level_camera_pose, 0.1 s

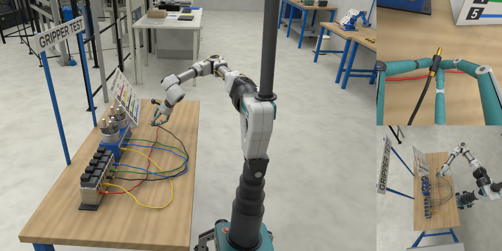R -189 834 1495, -46 81 36, 54 -7 84, 5, tips 0 -18 197, 5 2 200, -2 3 199. Base. Camera 917, 1 49 87, 100 -1 0
R453708624454581536554493584005t500500500i500500500m500500500 B500500500

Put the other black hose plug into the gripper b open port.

R443709612447581526536494593049t500528490i460477474m538476475
